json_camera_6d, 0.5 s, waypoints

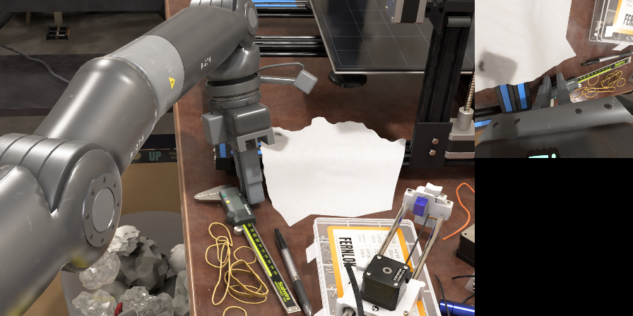R 19 43 1028, 17 94 31, 32 25 -92, 14. Camera 636, 4 -82 -57
{"arm": {"position": [0.019, 0.043, 1.028], "rotation": [0.933, -0.252, 0.256, 0.318, 0.247, -0.915], "gripper": 0.014}}

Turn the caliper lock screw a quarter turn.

{"arm": {"position": [0.022, 0.032, 1.022], "rotation": [0.934, -0.252, 0.251, 0.321, 0.292, -0.901], "gripper": 0.050}}
